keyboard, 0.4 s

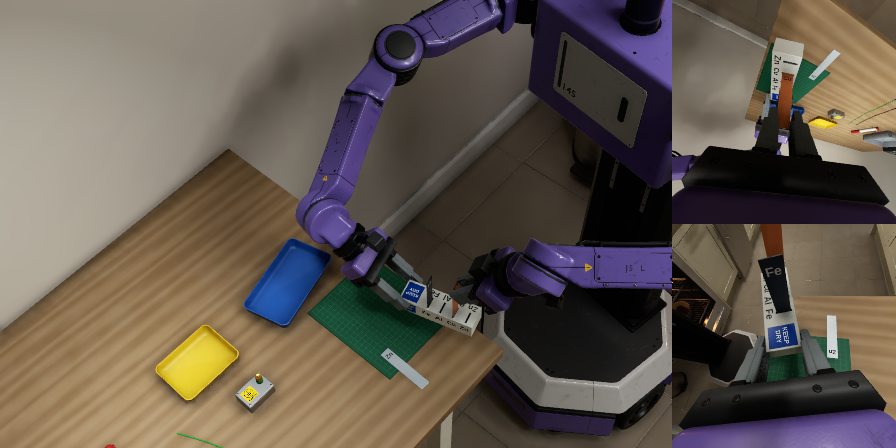R 15 1446 892, 68 64 -37, -48 1 -88, 45. L 107 1344 828, -52 79 33, -48 5 -88, 19. Camera 1547, -6 81 59, 100 8 0

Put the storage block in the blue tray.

R> x10 L> d1 f3 k1 j1 x19
